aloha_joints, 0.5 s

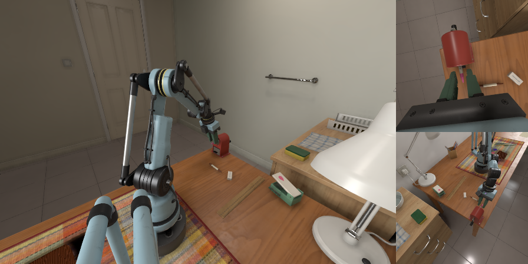R joints -54 22 123 -10 74 -147, 303 354 105, 30 13 -94, 39 -92 0, 24. Camera 24 -351 502, 24 87 -42, 96 -26 0
[-0.941, 0.389, 2.147, -0.177, 1.284, -2.574, 0.26]

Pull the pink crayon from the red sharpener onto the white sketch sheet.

[-0.937, 0.434, 2.174, -0.176, 1.283, -2.578, 0.00]
